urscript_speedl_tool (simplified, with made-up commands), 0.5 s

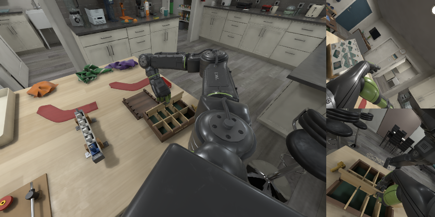R 11 455 487, 8 100 4, 54 -1 -84, 2, tips 15 38 124, 24 54 126, 6 56 125, -10 43 56, -22 41 51. L -482 57 62, -25 -8 96, 97 -2 25, 96, tips 15 12 123, 21 -106 124, 4 -106 125, -13 -107 122, -28 -104 102. Base. Head -57 46. Camera 587, 0 72 69, 100 0 0

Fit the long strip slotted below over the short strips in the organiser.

right: speedl(in_tool([-0.001, 0.000, 0.034, -0.04, 0.04, 0.03]), a=5)
right: rq_move(255)
right: set_thumb([0.000, 0.000, 0.000])
right: set_index([0.000, 0.000, 0.000])
right: set_middle([0.000, 0.000, 0.000])
right: set_ring([0.000, 0.000, 0.000])
right: set_little([0.000, 0.000, 0.000])
left: speedl(in_tool([0.000, 0.000, 0.000, 0.00, 0.00, 0.00]), a=5)
left: rq_move(0)
left: set_thumb([0.000, 0.000, 0.000])
left: set_index([0.000, 0.000, 0.000])
left: set_middle([0.000, 0.000, 0.000])
left: set_ring([0.000, 0.000, 0.000])
left: set_little([0.000, 0.000, 0.000])
set_base([0.000, 0.000, 0.000])
set_head([0.00, 0.00])
